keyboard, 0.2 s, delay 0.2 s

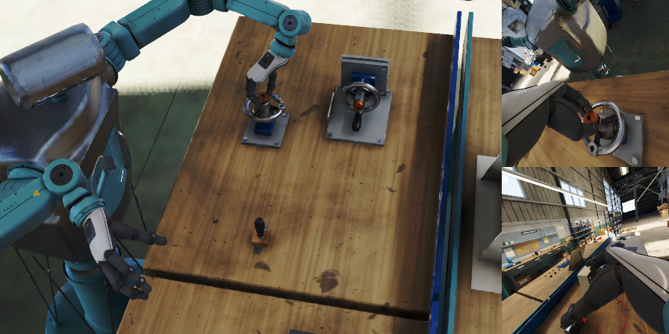R -243 1066 724, 84 49 -21, -14 -18 -97, 96, tips 15 -12 123, 21 106 124, 4 106 125. L -61 1371 1458, 0 100 -1, 81 1 59, 22, tips 16 -27 124, 23 -64 125, 6 -64 125. Base. Camera 1507, -5 75 66, 100 7 0

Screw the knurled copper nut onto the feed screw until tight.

L> e22 x15
